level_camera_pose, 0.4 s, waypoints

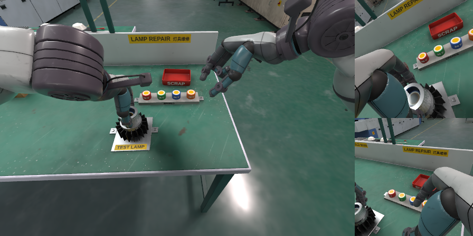R 89 242 347, -57 81 -14, -23 1 97, 31, tips 22 23 153, 22 94 155, 8 54 93. L -149 335 316, 3 100 0, 21 0 -98, 49, tips 20 -22 153, 30 -93 155, 6 -91 154. Camera 421, 0 75 67, 100 0 0
R522560337443581486477501597031t500500500i500500500m500500500 L463584329503600500521500402049t500500500i500500500m500500500

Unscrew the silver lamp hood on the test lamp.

R522560337443581486477501597032 L463584329501600501586500450034t505472494i499517497m500507498
